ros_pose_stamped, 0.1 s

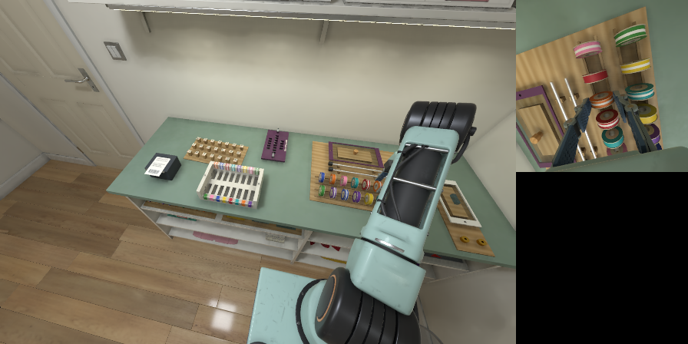R 597 -305 859, 13 0 -99, -99 1 -13, 51. Base. Camera -5 150 1563, 61 13 -78, 21 -98 0
pose: {position: {x: 0.5971, y: -0.3049, z: 0.8591}, orientation: {x: -0.703, y: 0.708, z: -0.047, w: 0.045}}
gripper: {position: 0.0510}
base: {forward: 0.0000, left: 0.0000, turn_left: 0.000}

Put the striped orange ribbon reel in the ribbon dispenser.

pose: {position: {x: 0.5968, y: -0.3009, z: 0.8992}, orientation: {x: -0.703, y: 0.708, z: -0.049, w: 0.046}}
gripper: {position: 0.0418}
base: {forward: -0.0002, left: 0.0000, turn_left: 0.000}
